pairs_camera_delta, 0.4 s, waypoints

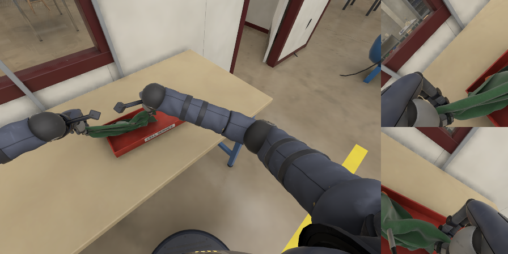R -165 -64 685, -5 51 86, -40 -80 45, 0, tips 15 34 125, 23 49 125, 5 49 127, -12 47 121, -28 88 110. L -386 12 629, -6 52 85, 39 80 -45, 0, tips 14 -37 125, 20 -52 126, 4 -51 125, -13 -47 122, -28 -49 109. Base. Camera 585, 0 -62 -79

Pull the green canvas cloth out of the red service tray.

R: position x=+10 y=+40 z=+15 rotation rx=-2.2 ry=+0.6 rz=-0.4 grip=-1 thumb thumb_x=+2 thumb_y=+22 thumb_z=-7 index index_x=-3 index_y=-11 index_z=-5 middle middle_x=+0 middle_y=-8 middle_z=-4 ring ring_x=+0 ring_y=+0 ring_z=+0 little little_x=+0 little_y=+1 little_z=+0 | L: position x=+10 y=+42 z=+15 rotation rx=-2.3 ry=+0.7 rz=-0.6 thumb thumb_x=+3 thumb_y=-20 thumb_z=-8 index index_x=+0 index_y=+13 index_z=-5 middle middle_x=+0 middle_y=+5 middle_z=-2 ring ring_x=+0 ring_y=+1 ring_z=+0 little little_x=+0 little_y=+0 little_z=+0 | base forward=+0 left=+0 turn_left=+0.0
